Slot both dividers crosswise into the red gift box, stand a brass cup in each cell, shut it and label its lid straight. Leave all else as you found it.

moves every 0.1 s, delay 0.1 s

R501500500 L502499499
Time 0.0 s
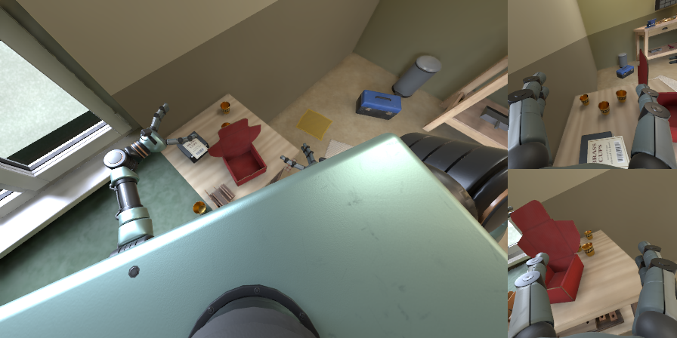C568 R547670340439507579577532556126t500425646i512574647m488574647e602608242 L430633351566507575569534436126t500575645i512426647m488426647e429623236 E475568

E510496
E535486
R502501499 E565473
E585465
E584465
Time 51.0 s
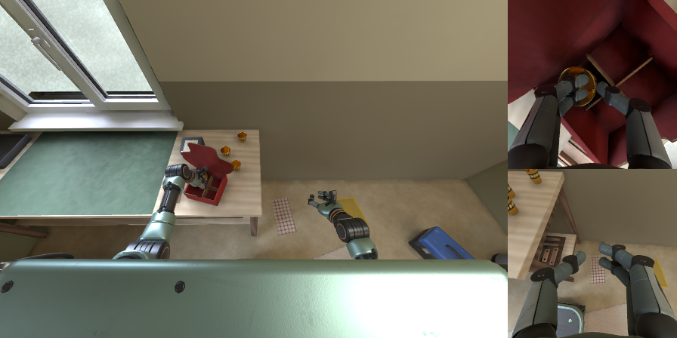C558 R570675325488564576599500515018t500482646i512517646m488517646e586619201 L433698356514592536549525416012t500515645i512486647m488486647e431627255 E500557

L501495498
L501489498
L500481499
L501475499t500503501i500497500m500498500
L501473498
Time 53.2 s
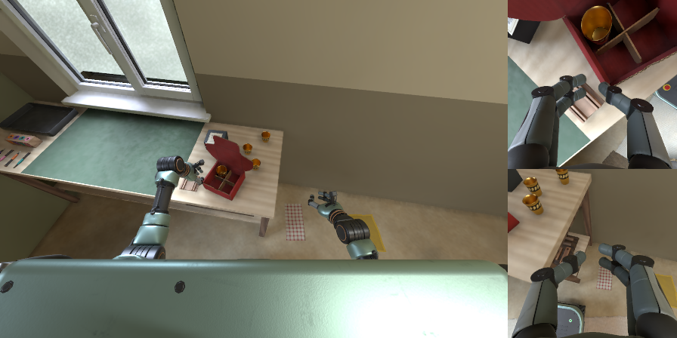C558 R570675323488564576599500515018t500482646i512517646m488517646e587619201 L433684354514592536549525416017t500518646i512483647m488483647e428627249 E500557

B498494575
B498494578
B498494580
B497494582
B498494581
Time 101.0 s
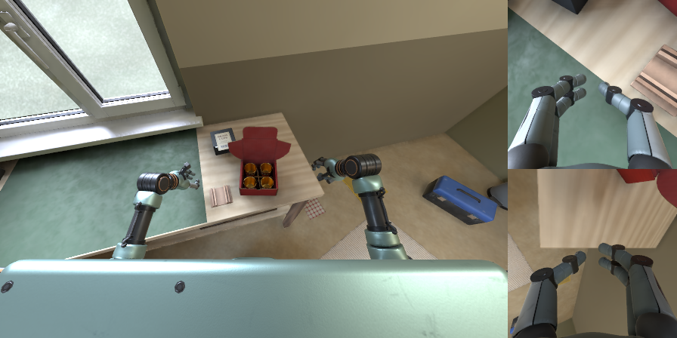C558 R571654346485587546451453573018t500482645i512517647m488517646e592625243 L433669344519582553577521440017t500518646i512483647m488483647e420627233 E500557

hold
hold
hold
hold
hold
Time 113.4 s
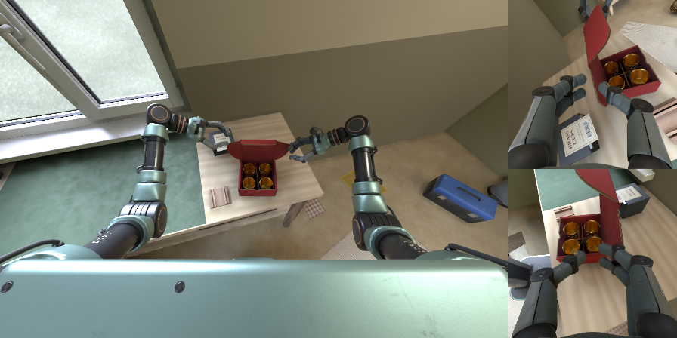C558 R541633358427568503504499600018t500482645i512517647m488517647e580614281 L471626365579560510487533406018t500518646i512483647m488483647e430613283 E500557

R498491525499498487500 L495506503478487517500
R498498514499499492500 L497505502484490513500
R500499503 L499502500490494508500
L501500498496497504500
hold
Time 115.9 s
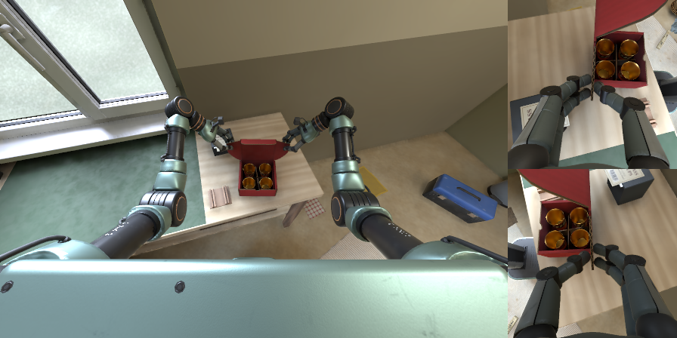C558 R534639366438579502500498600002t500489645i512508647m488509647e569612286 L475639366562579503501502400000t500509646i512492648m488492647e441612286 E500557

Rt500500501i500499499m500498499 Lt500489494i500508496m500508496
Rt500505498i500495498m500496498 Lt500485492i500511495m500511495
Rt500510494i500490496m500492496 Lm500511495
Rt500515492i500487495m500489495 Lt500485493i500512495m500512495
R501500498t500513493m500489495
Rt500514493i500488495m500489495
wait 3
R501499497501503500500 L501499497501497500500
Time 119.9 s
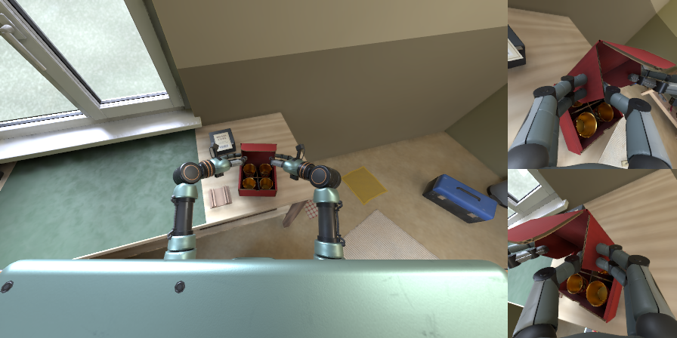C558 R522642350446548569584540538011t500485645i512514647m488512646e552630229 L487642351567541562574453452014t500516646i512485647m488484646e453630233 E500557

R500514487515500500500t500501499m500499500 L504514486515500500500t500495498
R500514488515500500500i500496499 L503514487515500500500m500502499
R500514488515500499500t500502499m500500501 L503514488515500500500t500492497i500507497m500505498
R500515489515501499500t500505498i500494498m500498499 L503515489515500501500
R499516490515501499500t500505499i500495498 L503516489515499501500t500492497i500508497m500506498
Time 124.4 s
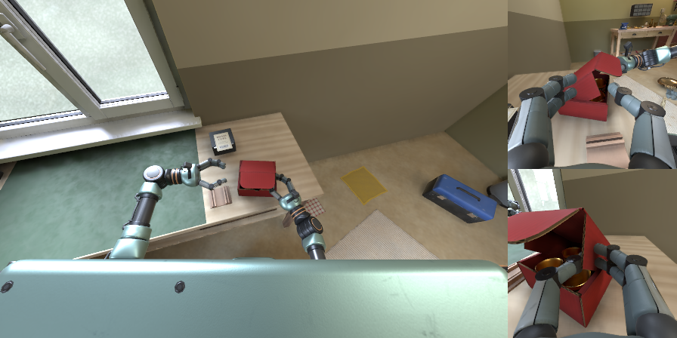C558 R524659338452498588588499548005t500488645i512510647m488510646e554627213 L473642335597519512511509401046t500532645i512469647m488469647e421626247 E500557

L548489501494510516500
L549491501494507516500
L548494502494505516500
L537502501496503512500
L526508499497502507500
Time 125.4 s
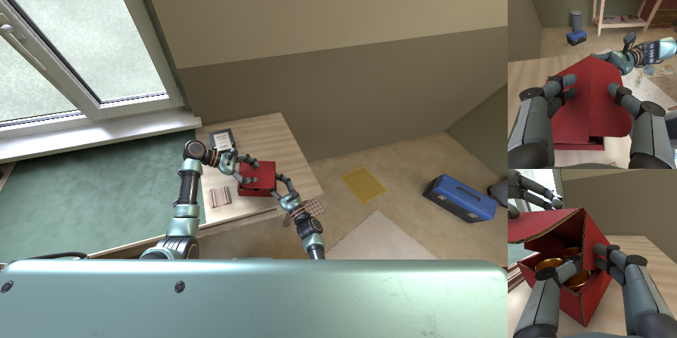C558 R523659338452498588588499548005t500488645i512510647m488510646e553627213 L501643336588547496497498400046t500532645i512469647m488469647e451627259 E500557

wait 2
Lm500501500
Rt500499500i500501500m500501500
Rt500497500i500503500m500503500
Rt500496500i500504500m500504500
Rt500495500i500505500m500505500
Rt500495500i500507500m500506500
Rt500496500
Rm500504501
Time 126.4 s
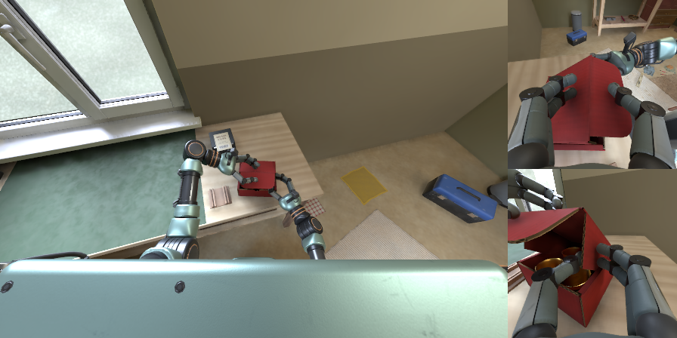C558 R523659338452499588588499548015t500483645i512515646m488515646e553627213 L501643336588547496497498400045t500532645i512469647m488469647e451627259 E500557

hold
hold
R502498496
R502497492 Lm500501499
R503495486
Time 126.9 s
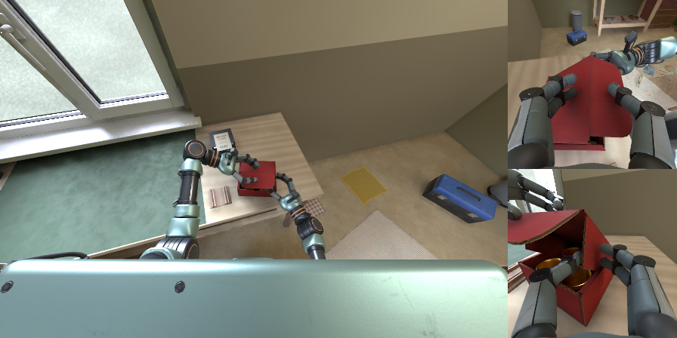C558 R524659336452499588588499548021t500480645i512519647m488519647e553627212 L501643336588547496497498400045t500532645i512469647m488469647e451627258 E500557

R504493480501499500500t500496500i500504500m500504500 L501500498
R505496473502494498500
R504501469503489496500
R504507468504484494500
R503511470504480493500 Lm500501500
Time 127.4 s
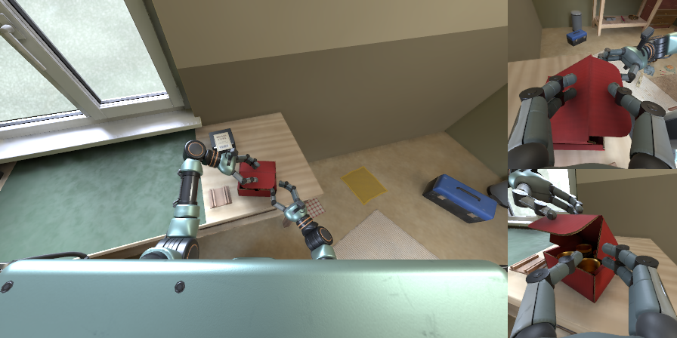C558 R525658322439498579579492561029t500477645i512523647m488522647e562624204 L501643336588547496497498400046t500532645i512469647m488469646e451627259 E500557

R505511479501479492500
R508509489499479491500 Lm500501501
R510508496497480491500
R510507500496481491500
R510506504495481490500
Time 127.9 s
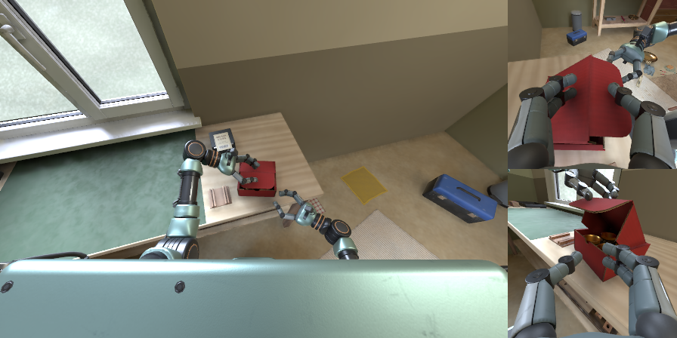C558 R528663316415512551549484586029t500476645i512523647m488523647e579625212 L501643336588547496497498400045t500532645i512469647m488469647e450627259 E500557

R510506508494481490500
R510505516494483490500
R510503525493485489500
R508502534492488489500
R507502542492489489500
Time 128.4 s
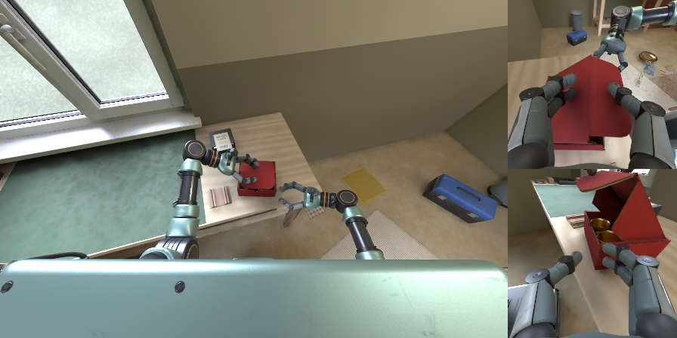C558 R532666324408532523520488597029t500476645i512523647m488523647e584627230 L501643336588547496497498400045t500532645i512469647m488469647e450627258 E500557

R506501546492490489500
R505500543492492490500
R504499532494494493500 Lm500501499
R502499519497496495500
R502500508
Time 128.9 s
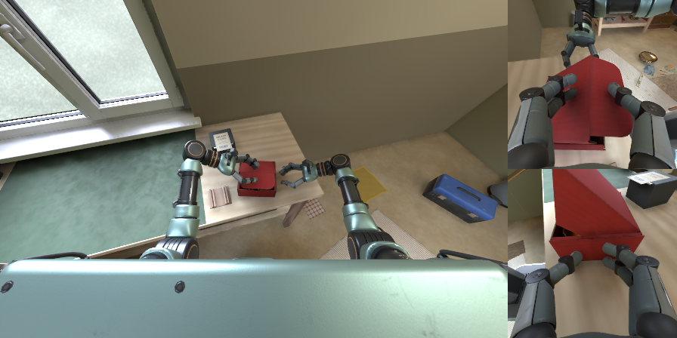C558 R534667346413549502503500600029t500476645i512523647m488523647e579623265 L501643336588547496497498400045t500532645i512469647m488469646e450627258 E500557

R501499501500500499500
hold
hold
Rt500499500i500501500m500501500
R501500499t500487503i500512502m500512502
Rt500460502i500539502m500539502 Lm500501500
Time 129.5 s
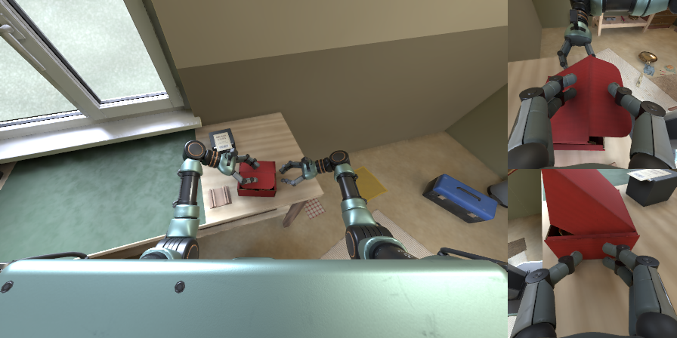C558 R534667346413550502503500600030t500476645i512523647m488523647e578622266 L501643336588547496497498400046t500532645i512469647m488469646e450627258 E500557

Rt500438491i500557494m500556495
Rt500436480i500562485m500564483
Rt500456479i500547480m500546481
Rt500477484i500529483m500529483
Ri500513490 Lm500502500
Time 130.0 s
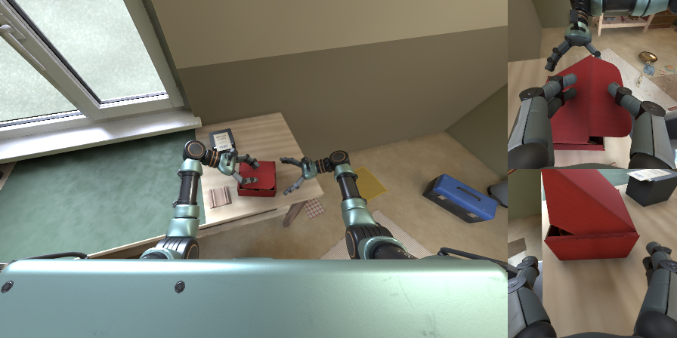C558 R534667347413550502503500600126t500404631i512594635m488594635e578622266 L501643336588547496497498400046t500532645i512469647m488469646e450627258 E500557

Rt500496496 Lm500502501
Rt500494494
R500500499
R497502499
R493504499
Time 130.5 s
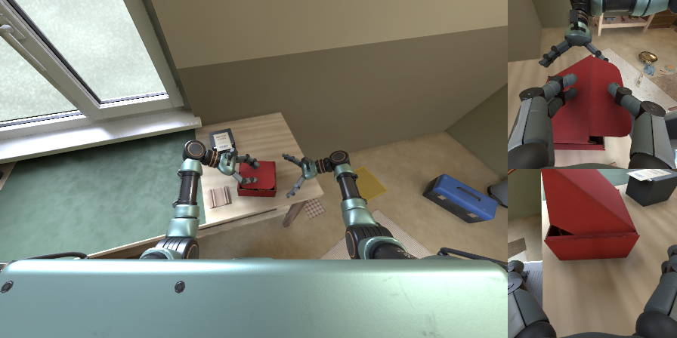C558 R534667347413550502503500600126t500398626i512602629m488602629e578623266 L501643336588547496497498400045t500532645i512469647m488469647e450627258 E500557

R487508499 Lm500502499
R483511499
R480511499
R483510499
R487507499
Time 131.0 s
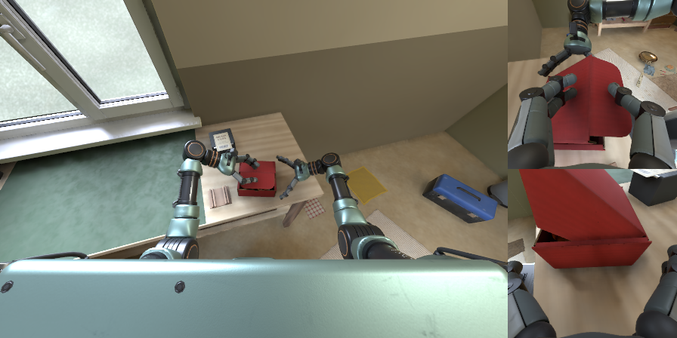C558 R525672347413550502503500600126t500398626i512602629m488602629e571623267 L501643336588547496497498400045t500532645i512469647m488469647e450627258 E500557

R493504499 Lm500501500
hold
hold
Rt500502501i500498501m500498501
Rt500510509i500489507m500489507
Rt500512510i500487508m500487508 Lm500501499
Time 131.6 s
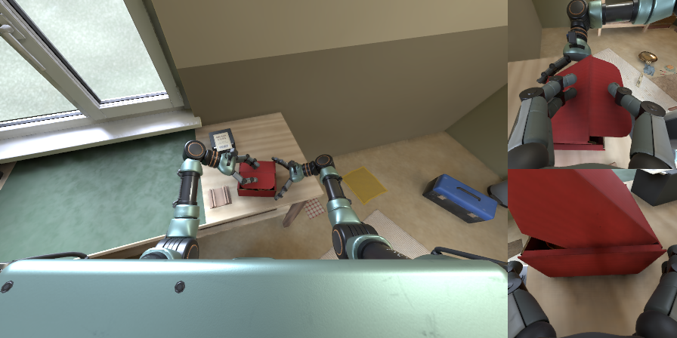C558 R523674347413550502503500600126t500399626i512600630m488601629e570623268 L501643336588547496497498400045t500532645i512469647m488469647e450627258 E500557

Rt500512510i500487508m500487508
Rt500512509i500489507m500489507
Rt500511508i500499500m500487508
Rt500498499m500488508 Lm500501500
R500500499t500502501i500498502m500501500
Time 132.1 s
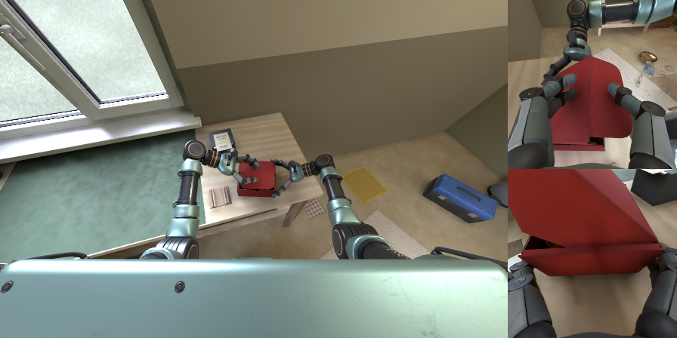C558 R523674347413550502502500600126t500412638i512589637m488585640e570623268 L501643336588547496497498400045t500532645i512469647m488469646e450627258 E500557

Rt500504502i500494504m500499500
Rt500510505i500493504m500497500
Rt500510505m500495501 Lm500501501
Rt500510506i500493504m500494503
Rt500509505
hold
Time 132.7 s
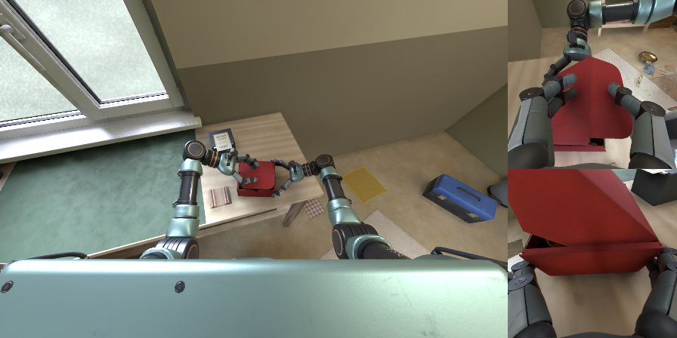C558 R523674347413550502502500600126t500413638i512588638m488585640e570623268 L501643336588547496497498400045t500532645i512469647m488469647e450627258 E500557

hold
L501501498503500500500
L500502498506500500500
L500503498510500500500
L499504497513499500500t500496500i500505500
L499506497516499500500
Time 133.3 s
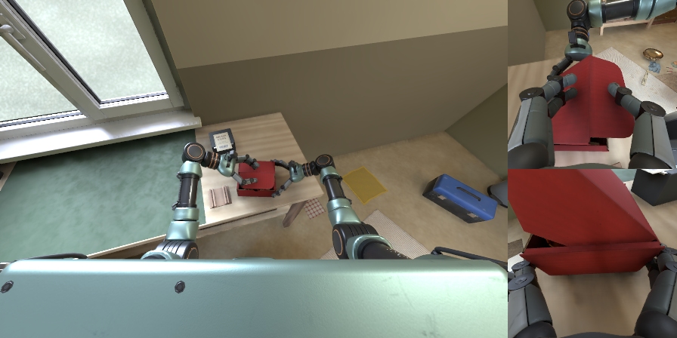C558 R523674347413550502502500600126t500413638i512588638m488585640e570623268 L501643336588547500497506400045t500532645i512469647m488470647e450627256 E500557

L499506497517500500500t500495501i500506500
L500507497517500500500t500495500i500505500
L501506498517500500500t500495500
L501506498517500500500t500494498i500505499m500506499
L501506498517500499500t500489497i500509498m500511498
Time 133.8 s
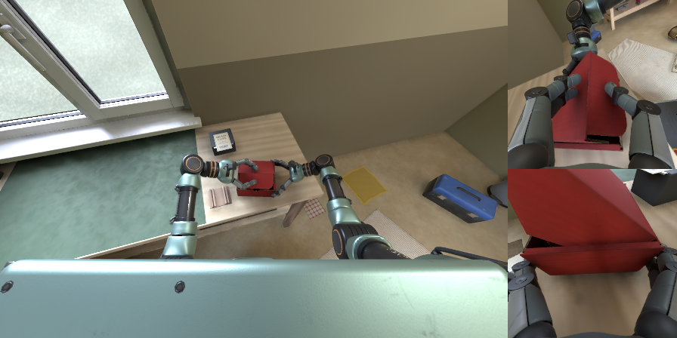C558 R523674347413550502503500600126t500413638i512588638m488585640e570623268 L500647335588544516497540408035t500526646i512477647m488470647e450630244 E500557

L501508498518500499500t500485495i500512496m500514496
L501508498517500500500t500487496i500509497m500512497
L501507498513500500500t500490497i500507498m500512497
L501505498509500500500t500496499i500503500m500507499
L500503498505499500500t500499501i500501501m500504500
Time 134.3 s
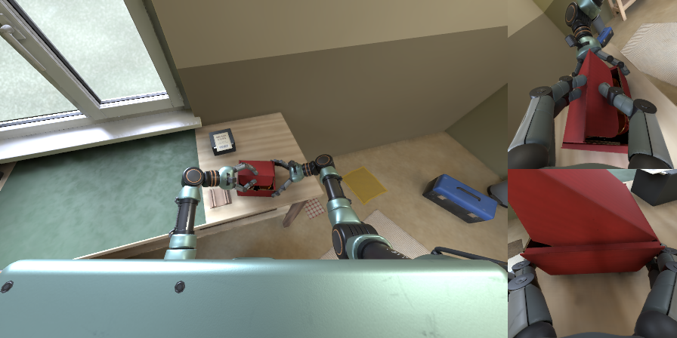C558 R523674347413550502503500600126t500413638i512588638m488585640e570623268 L500650335589537527498563422019t500518643i512484645m488477646e450630238 E500557

Lt500501501i500499501m500502500
L501500499500500500500t500501501m500501500
Lt500502500i500499500
Li500498500m500501500
Rt500507504m500493503 Lt500502500m500499500
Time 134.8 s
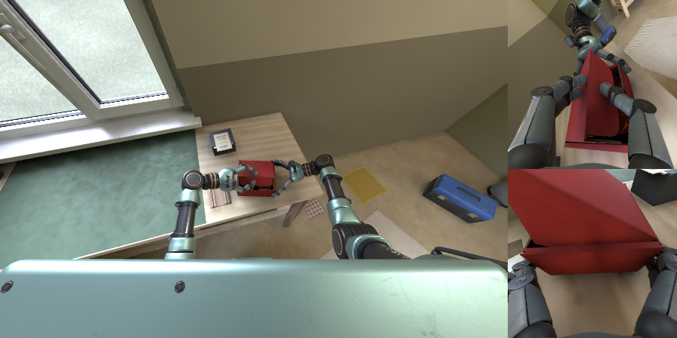C558 R523674347413550502503500600126t500413638i512588638m488585640e570623268 L500651334589536529498566425022t500520645i512484646m488478646e450630237 E500557

hold
Lt500501501i500498501
L502500500
hold
L501503500502500499500t500501500i500498500
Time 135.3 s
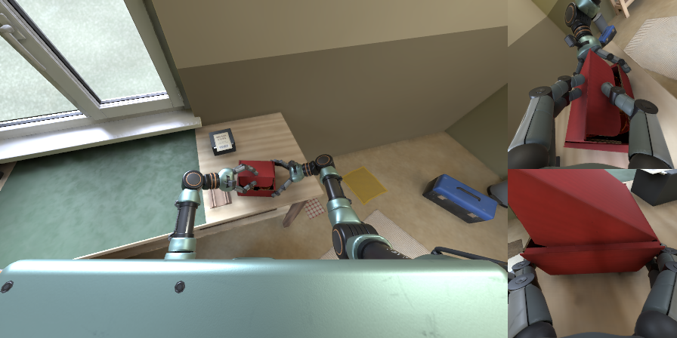C558 R523674347413550502503500600126t500413638i512588638m488585640e570623268 L500651334589536529498566425026t500522645i512481647m488477646e450630237 E500557

L500506499505500499500t500502500i500496500
L500508497506500500500t500503500i500495500m500499500
L501509496507500500500
L501510495505500500500t500502500
L501510495503500500500t500505500i500495500m500496500
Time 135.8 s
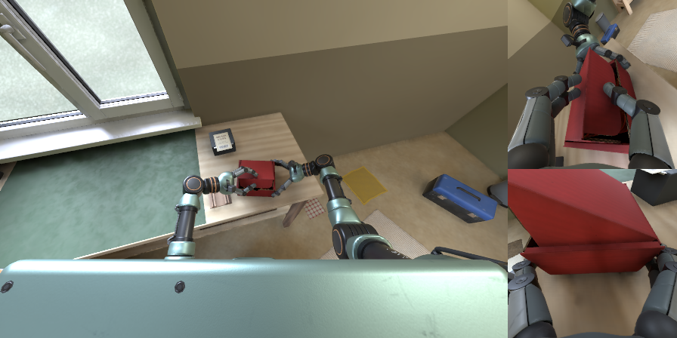C558 R523674347413550502503500600126t500413638i512588638m488585640e570623268 L499655333589532532498573432033t500525645i512476647m488475647e449630234 E500557

L501509495t500507500i500495500m500495500
L501508495499500500500m500495500
L501507494492500500500t500505500m500497500
L501506494486501500500t500500501
L502505495484501501500t500498500m500502500
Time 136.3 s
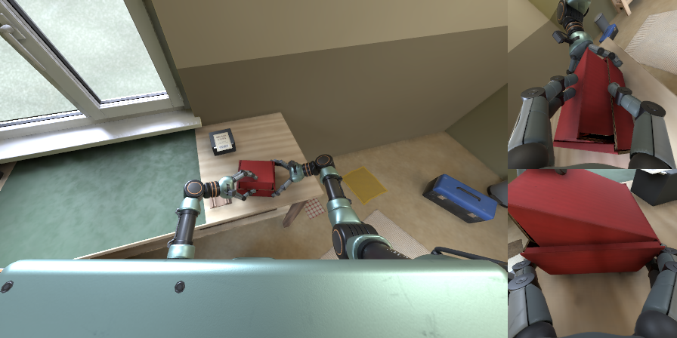C558 R523674347413550502503500600126t500413638i512588638m488585640e570623268 L499659331589534529498567425046t500533645i512471647m488467647e449630233 E500557

L502504495483500501500m500503500
L502505495482500501500m500504500
L501507496483500501500m500505500
L501508497484500501500
L501508497485500500500m500506499
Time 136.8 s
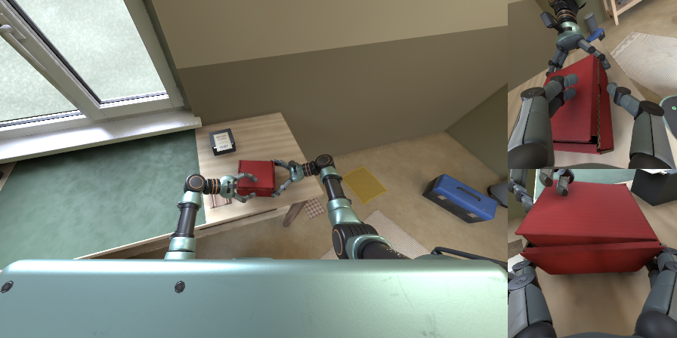C558 R523674347413550502503500600126t500413638i512588638m488584640e570623268 L499662329589542518498543410044t500530645i512471647m488468647e449630237 E500557

L501506497489500500500m500506499
L501504498493501501500m500507499
hold
L501501499499500500500
L501502498m500505499
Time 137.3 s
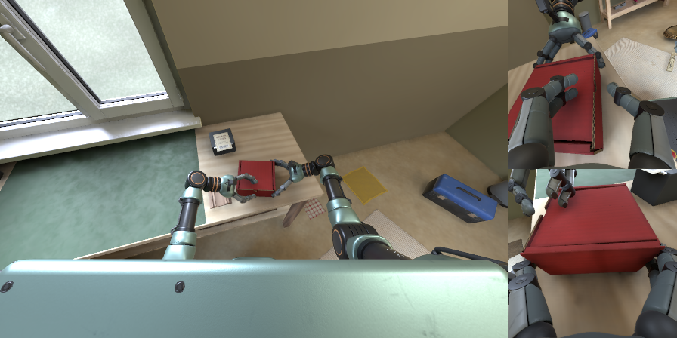C558 R523674347413550502503500600126t500413638i512588638m488584640e570623268 L499664328589544511498529404042t500530645i512471647m488470647e448630241 E500557

Lm500505499
Rt500505503i500495503m500495503 L501501498
Rt500502501i500498501m500498501 L501496498
Rt500499499i500501499m500501499 L500491500501500501500t500496500i500505500m500507499
Rt500498498i500502498m500502498 L492486507507500501500t500488500i500512500m500511500
Rt500497497i500503497m500504497 L482486514513501502500m500505501
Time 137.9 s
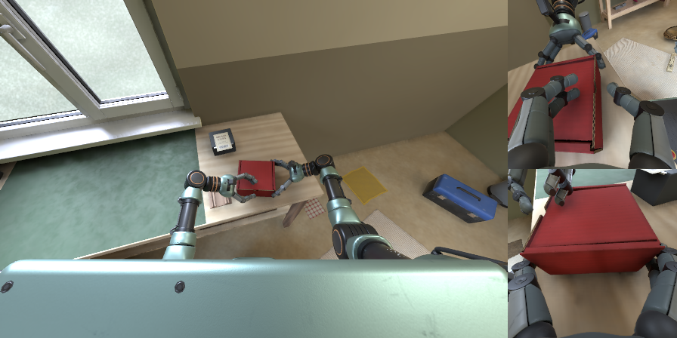C558 R523674347413550502503500600126t500412638i512588638m488585640e570623268 L499662328589545512498530405039t500530645i512472647m488475646e448630241 E500557

Rt500496497i500505497m500505497 L473489521519500503500t500495500i500506500m500504501
R501499499t500488490i500513492m500513492 L467492527523498504500m500500501
R503498499i500511494m500513492 L464495529525496504500t500496499i500504499m500504499
R507496499 L464496529525493504500t500497500i500502500m500503500
R513493498 L464496529524491504500t500495498i500505498m500505498
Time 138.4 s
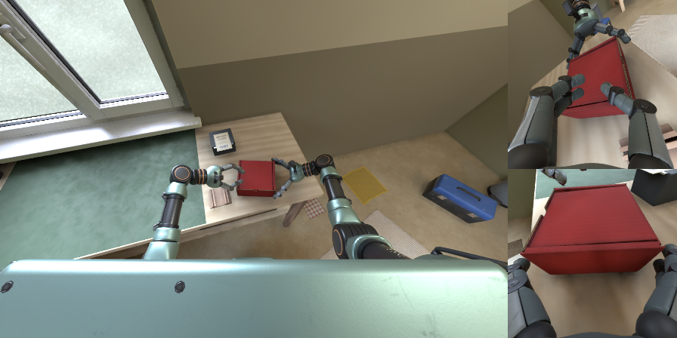C558 R523673347413550502503500600126t500401628i512601630m488598631e571623268 L482657343585542532497565424020t500519645i512483647m488481647e432629243 E500557

R516489498499501501500t500505504i500496502m500495502 L466498528524490504500t500500501i500499500m500501500
R516484500498503502500t500512510i500487508m500487508 L469502527525491505500i500499500
R514478502496505503500t500512510m500487508 L471506525526491505500
R509473504493508504500t500511509i500489507m500490507 L478506520522493504500
R506469506491510505500t500505504i500492505 L485506513516495504500
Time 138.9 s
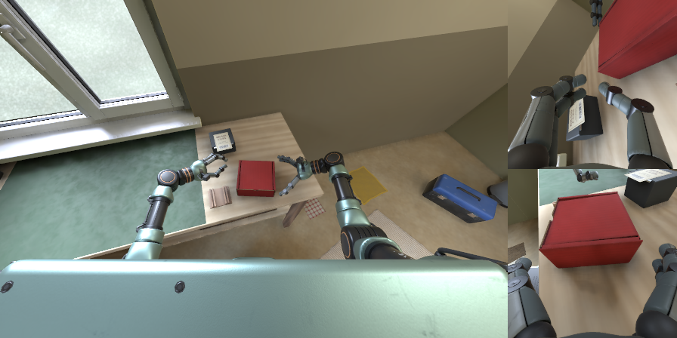C558 R530666347412548504507504600126t500408634i512592635m488591636e576623266 L465657358575528559500590457018t500518646i512483646m488483646e425628243 E500557

R504469506491511506500t500501501i500497502m500499501 L494502505508498502500
R504471505491510506500t500504502i500495503m500497502 L499500501503499501500
R503479503493507505500t500501501i500498501m500499501
R502487502496505503500
R501494500
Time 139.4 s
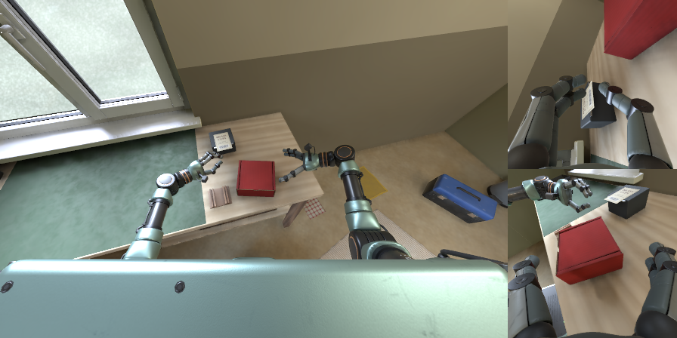C558 R532651351410541513524522595126t500414639i512584640m488585640e581623263 L460659362572521567499596471018t500518646i512483646m488483646e424628244 E500557

hold
hold
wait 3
L502499499
hold
hold
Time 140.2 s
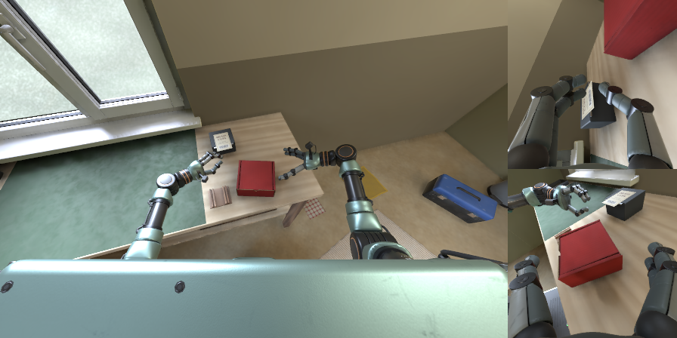C558 R532650351410541514525522594126t500414639i512584640m488585640e581623262 L461659362572521567499596470018t500518646i512483646m488483646e425628244 E500557

hold
B502497499
B506489495
B510483492
B509484493
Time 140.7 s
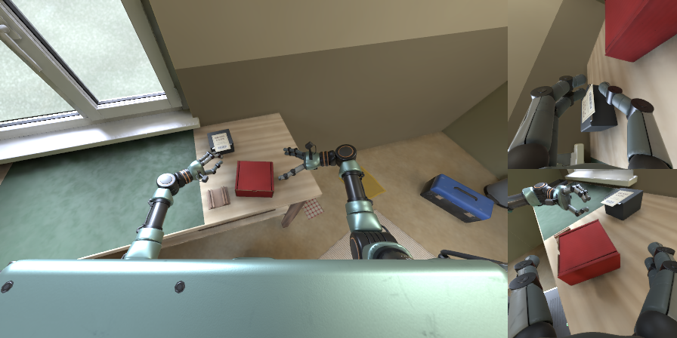C558 R533649352410541514525522594126t500414639i512584640m488585640e582623263 L461658362572521567499596471018t500518646i512483646m488483646e426628245 E500557

hold
L499499497
hold
hold
hold
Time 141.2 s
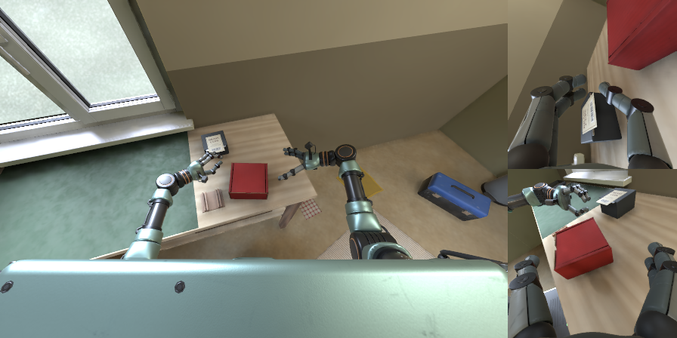C558 R532649351410541514525522594126t500414639i512584640m488585640e581624263 L461658361572521567499596471018t500518646i512483646m488483646e425628244 E500557

hold
hold
hold
hold
hold
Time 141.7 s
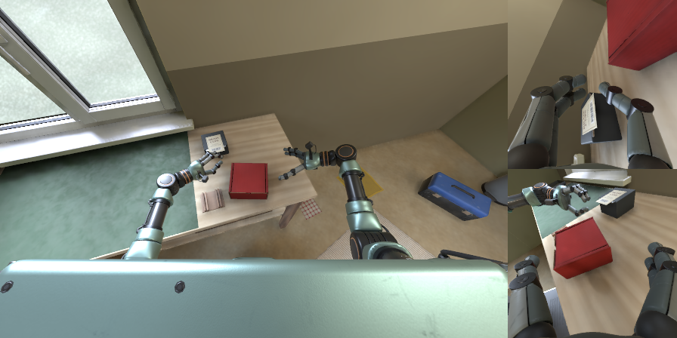C558 R532650351410541514525522594126t500414639i512584640m488585640e581623262 L461658362572521567499596470018t500518646i512483646m488483646e425628244 E500557

Rt500509505i500495504m500491505 L496501502503499501500
Rt500514506i500489506m500486506 L491503507507498501500
Ri500489506 L483506512512497502500
Rt500509503i500487504m500489503 L477509515516496503500
Ri500490502m500492501 L479507513514496503500
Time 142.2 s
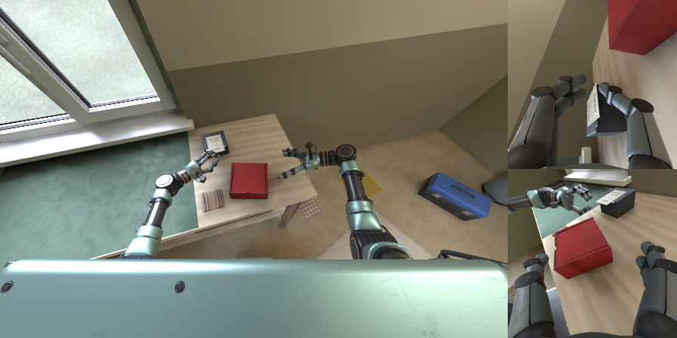C558 R532650351410541514525522594126t500427645i512573646m488572646e581623262 L453661367568512572497599486018t500518646i512483646m488483646e423627249 E500557

Ri500494501m500494501 L486504508509497502500
Rt500503500i500495500m500495500 L494501503504499501500
Ri500496500m500496500
Rt500503500
Rt500504500i500498500
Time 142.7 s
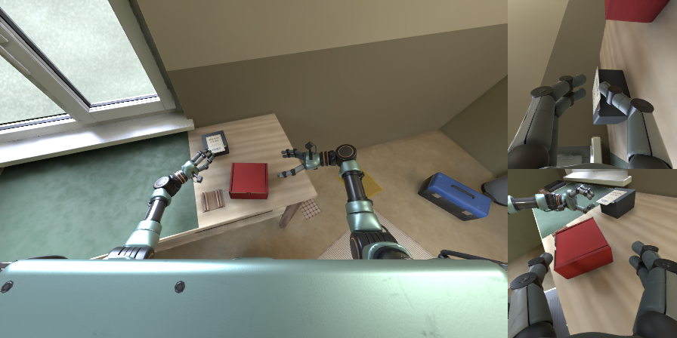C558 R532650351410541514525522594115t500431646i512564647m488564647e581623262 L449662369566507574496600495018t500518646i512483646m488483646e422626252 E500557

Rt500504500
Rt500501500m500498500
Rt500502500m500500499 L502500499t500497499i500503500m500503500
Ri500498500m500498500 L502503502t500498499i500501500m500501500
Ri500500499m500501500 L503505506501500501500t500497500i500502500m500502500
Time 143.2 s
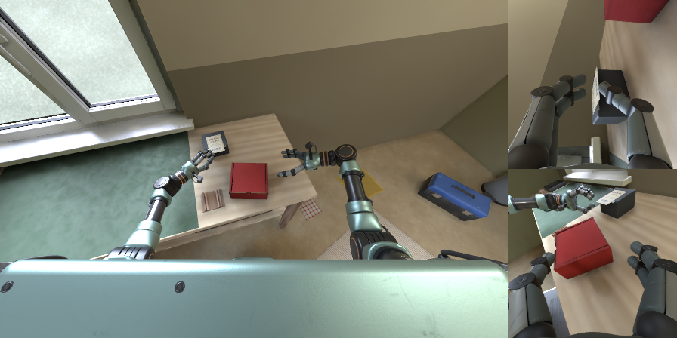C558 R532650351410541514525522594109t500436646i512563647m488562646e581623262 L449663370566507574496600494015t500517645i512484646m488485646e423626253 E500557

L504507510t500499500i500499500m500500499
L505507513t500499500i500501500m500501500
L505504515
L505500514
L504498510t500499500m500499500
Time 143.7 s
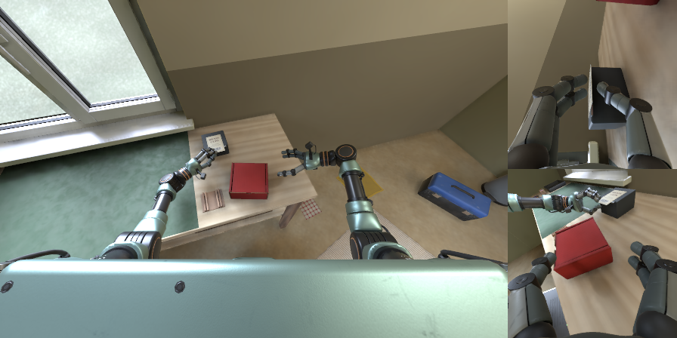C558 R532650351410541514525522594109t500437646i512563646m488563646e581623262 L451666377566507574495600495013t500515645i512485646m488485646e425624262 E500557

L502499505m500499500
L501499501
Lm500501500
hold
Lt500496500i500503500m500504500
Li500504500m500504500
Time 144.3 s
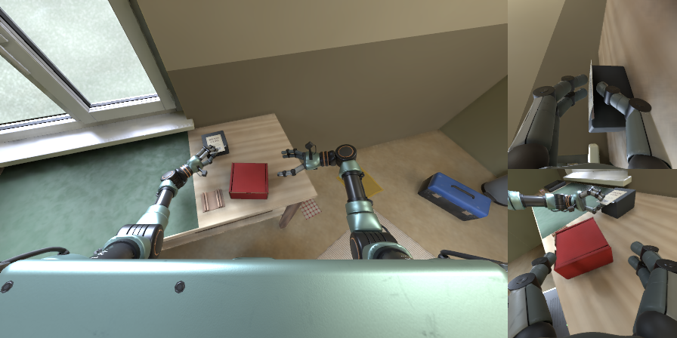C558 R532650351410541514525522594109t500437646i512563646m488563646e581623262 L451666379566507574495600495011t500514645i512486646m488486646e426622266 E500557

Lt500495500i500504500m500504500
Lt500495500i500504500m500504500
Lt500496500i500504500m500504500
Lt500496500i500504500m500504500
Lt500497500i500505500m500505500
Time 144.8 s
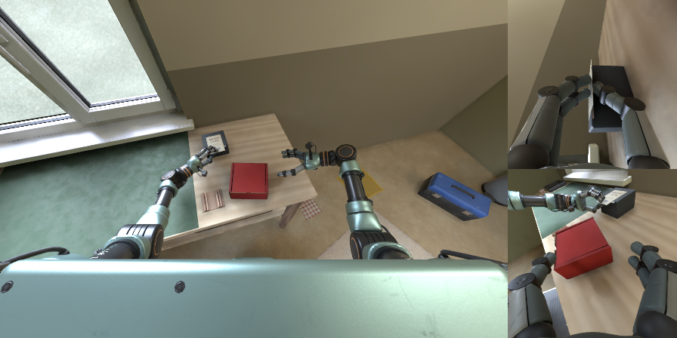C558 R532650351410541514525522594109t500437646i512563646m488563646e581623262 L451666379566507574495600495000t500507646i512491647m488491647e426622266 E500557

Lt500499500i500501500m500501500
hold
Lt500499499i500500499
hold
Lm500501499
L501496498
L501493498
L501489498
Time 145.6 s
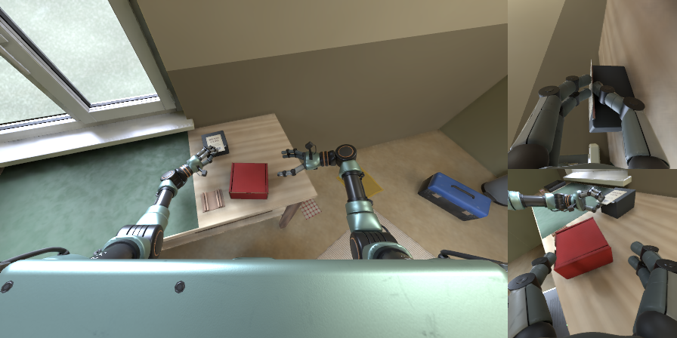C558 R532650351410541514525522594109t500437646i512563646m488563646e581623262 L451665379566507574495600495000t500508646i512491647m488492646e426623265 E500557

L502485497
L503481494
L503480490
L503482490
L503487492
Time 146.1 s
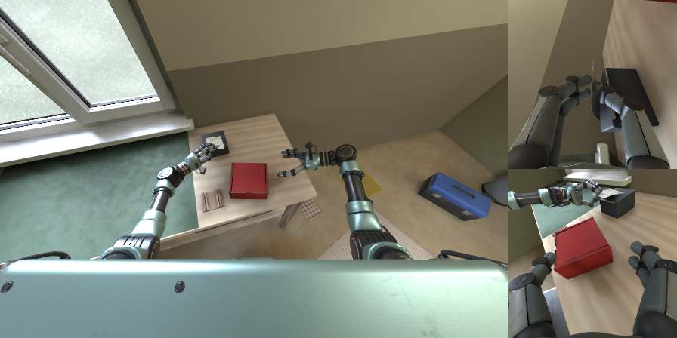C558 R532650351410541514525522594109t500437646i512563646m488563646e581623262 L452657377566507574495600495000t500508645i512491646m488492646e425625259 E500557

L503493495
hold
hold
B500501500
B500507497
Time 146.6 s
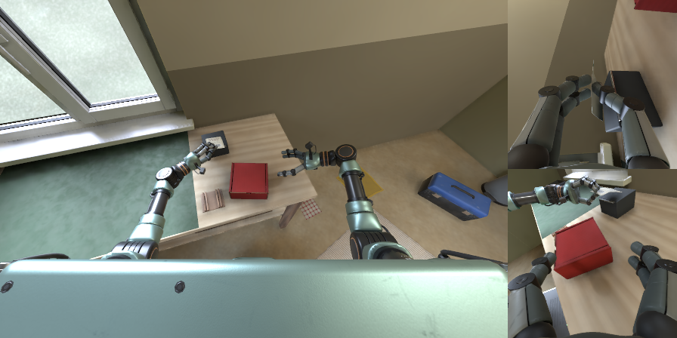C558 R532650351410541514525522594109t500437646i512563646m488563646e581623262 L453655376566507574495600495000t500508645i512491646m488492646e424626256 E500557

B500516494
L499499499 B500520494
B500514496
hold
hold
